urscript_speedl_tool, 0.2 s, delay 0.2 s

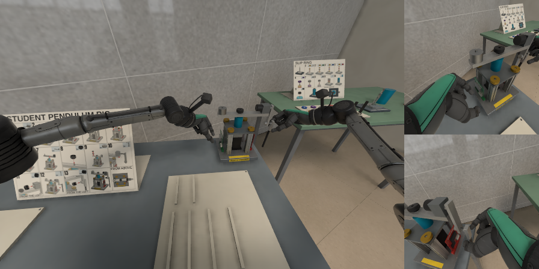R 298 316 504, -74 67 3, 1 -3 100, 17, tips 15 24 124, 15 69 125, 6 43 74, -10 40 66, -21 39 60. L 32 320 447, 51 86 -7, -12 -1 -99, 18, tips 15 -24 124, 15 -70 126, 6 -44 74, -10 -40 66, -22 -39 59. Base. Head 6 21. Camera 1211, -1 57 82, 100 3 0

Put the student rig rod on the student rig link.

speedl(in_tool([0.000, 0.000, 0.000, 0.00, 0.00, 0.00]), a=5) # right
rq_move(233) # right
set_thumb([0.000, -0.006, 0.004]) # right
set_index([-0.001, 0.002, 0.004]) # right
set_middle([0.000, 0.000, 0.009]) # right
set_ring([-0.002, 0.000, 0.007]) # right
set_little([0.004, 0.000, 0.005]) # right
speedl(in_tool([0.000, 0.000, 0.000, 0.00, 0.00, 0.00]), a=5) # left
rq_move(206) # left
set_thumb([0.000, 0.000, 0.000]) # left
set_index([0.000, 0.000, 0.000]) # left
set_middle([0.000, 0.000, 0.000]) # left
set_ring([0.000, 0.000, 0.000]) # left
set_little([0.000, 0.000, 0.000]) # left
set_base([0.000, 0.000, 0.00])
set_head([0.00, 0.00])
